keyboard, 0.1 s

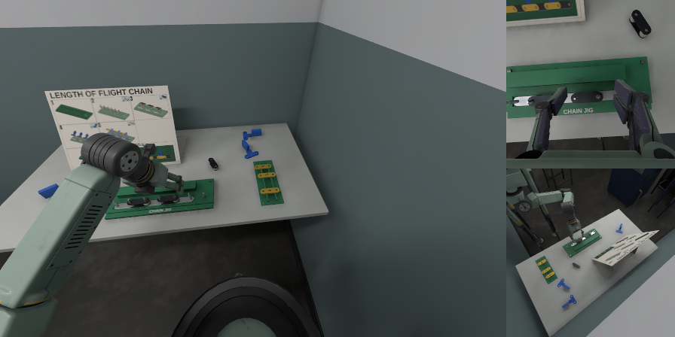R -274 449 367, -4 91 42, 100 2 5, 78. Base. Camera 529, 0 71 71, 100 0 0

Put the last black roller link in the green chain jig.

> d7 r1 w12 k1 e4 j1
